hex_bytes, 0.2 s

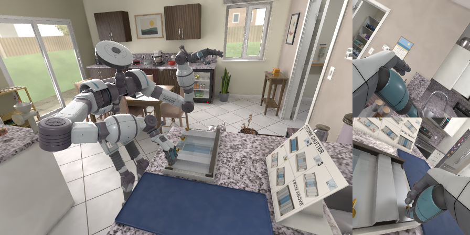R -63 664 793, 12 99 -10, 67 -15 -72, 6, tips 21 44 154, 34 71 154, 9 72 155. L 245 168 1244, 56 24 -79, -82 33 -47, 119, tips 21 14 152, 30 -130 154, 6 -130 154. Base. Camera 731, -2 44 90, 100 5 0

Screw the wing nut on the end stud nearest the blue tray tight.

7FC82980D7F8745CCCF7F8008008008008008007FC7EE7F1800800800800800800000800800800800800800800800800800800800
